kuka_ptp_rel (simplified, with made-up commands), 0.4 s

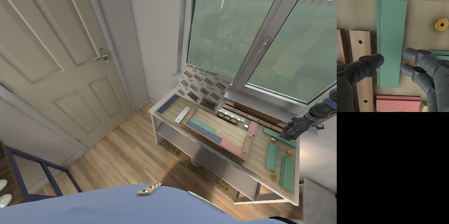R joints 104 69 -125 90 -68 5 -46, 689 -679 816, 0 0 -100, -91 41 0, 30, tips 0 -27 177, 15 26 178, -15 25 178. Torso joints 694. Base. Camera 131 9 1506, 63 15 -76, 23 -97 -1

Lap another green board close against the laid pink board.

PTP_REL {A1 -2.59, A2 -0.16, A3 0.06, A4 -0.63, A5 2.81, A6 -0.58, A7 -0.69}
GRIP(30.2)
